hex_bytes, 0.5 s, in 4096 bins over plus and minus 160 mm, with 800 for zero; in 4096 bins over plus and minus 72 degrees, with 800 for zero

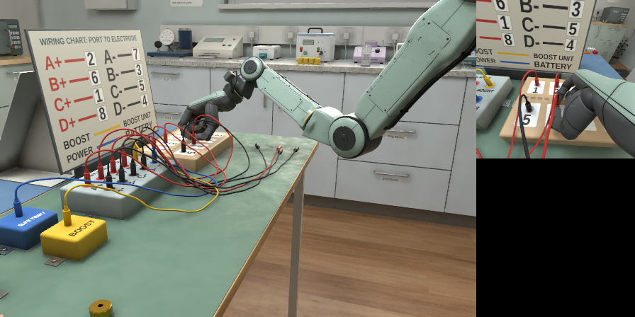R -126 311 1127, -28 87 -42, -83 0 56, 0, tips 21 43 128, 26 68 131, 8 54 76, -13 52 68. Base. Camera 1084, 0 30 95, 100 -1 0

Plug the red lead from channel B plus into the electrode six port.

7B37EA87D800800800FFF800800800800800800800800800800800800800800800
